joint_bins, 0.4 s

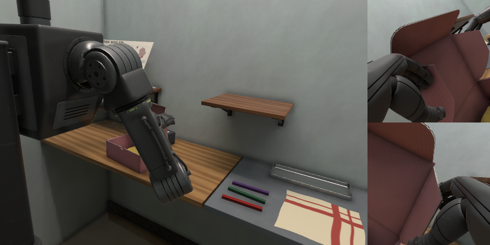R joints 10 26 -38 117 -23 -48 65, 532 -80 197, 59 26 -76, 80 -9 59, 65, tips 12 1 104, 18 80 105, 3 78 105, -10 78 102, -23 77 91. L joints 45 49 -59 77 -30 40 92, 579 161 201, 23 -63 -74, -41 62 -66, 39, tips 13 -14 104, 18 -67 105, 4 -64 106, -10 -65 102, -23 -67 92. Torso joints 822. Base. Camera -333 -563 528, 87 39 -29, 42 -90 7

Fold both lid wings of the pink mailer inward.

128 128 128 128 128 128 128 199 128 128 128 128 127 128 128 128 128 128 128 128 128 128 128 129 127 128 125 128 131 127 126 128 128 128 128 130 128 128 127 128 128 128 128 128 128 128 128 128 128 128
